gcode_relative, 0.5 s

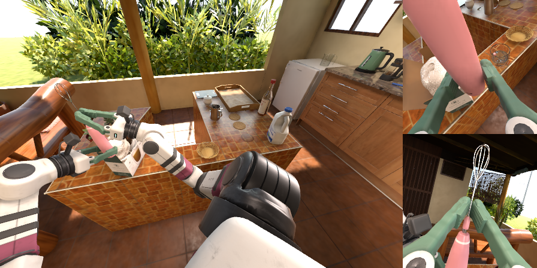R 566 -158 440, 74 53 42, 57 -82 2, 1. L 569 -164 283, 15 -89 -43, -98 -17 1, 32. Camera 96 -70 660, 40 -63 -67, -84 -54 0

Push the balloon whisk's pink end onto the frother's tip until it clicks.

T1 G91 G1 X-0.5 Y0.2 Z17.8 A0.0 B0.0 C0.0 S0.0
T2 G91 G1 X0.0 Y0.0 Z0.0 A0.0 B0.0 C0.0 S0.0
